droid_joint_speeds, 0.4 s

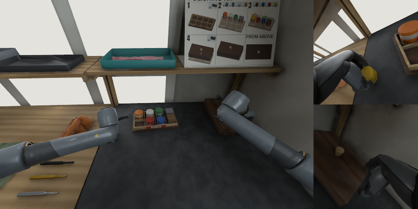R joints 32 58 -34 103 22 -105 98, 595 -406 103, 5 -11 -99, 36 -93 12, 62, tips 16 7 124, 27 86 125, 6 86 124, -13 40 67. L joints 38 68 -58 120 29 -86 100, 561 272 42, 2 2 -100, -79 -61 -3, 43, tips 16 -16 123, 26 -76 125, 6 -76 124, -13 -40 61. Torso joints 578. Base. Head 3 38. Camera 136 4 565, 79 4 -62, 5 -100 0

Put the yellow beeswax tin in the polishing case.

[0.00, 0.00, 0.00, 0.00, 0.00, 0.00, 0.00, 0.35, 0.000, 0.000, 0.000, 0.000, 0.000, 0.000, 0.000, 0.000, 0.000, 0.000, 0.000, 0.000, 0.02, 0.01, 0.03, 0.03, 0.04, -0.04, -0.02, 0.70, 0.000, 0.000, 0.000, 0.000, 0.000, 0.000, 0.000, 0.000, 0.000, 0.000, -0.003, -0.009, 0.000, 0.000, 0.000, 0.000, 0.00, 0.00]
